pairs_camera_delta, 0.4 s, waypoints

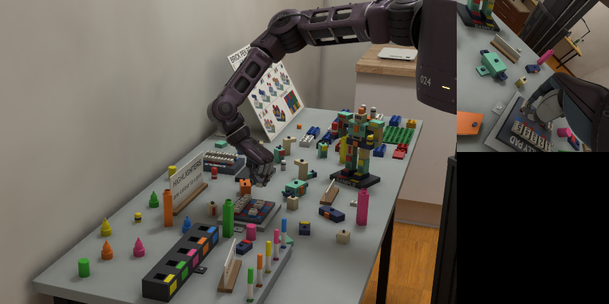R 79 73 1727, 0 94 35, 93 13 -34, 5, tips 13 27 104, 13 50 106, 6 38 53, -8 36 47, -18 35 43. Base. Camera 1519, 1 -94 -35

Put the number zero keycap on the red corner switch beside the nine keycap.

position x=+5 y=+23 z=-6 rotation rx=+0.0 ry=-1.2 rz=+0.0 grip=-5 thumb thumb_x=+1 thumb_y=+14 thumb_z=-5 index index_x=+2 index_y=-14 index_z=-5 middle middle_x=+0 middle_y=-1 middle_z=+1 ring ring_x=+0 ring_y=+0 ring_z=+0 little little_x=+0 little_y=+0 little_z=+0 | base forward=+0 left=+0 turn_left=+0.0
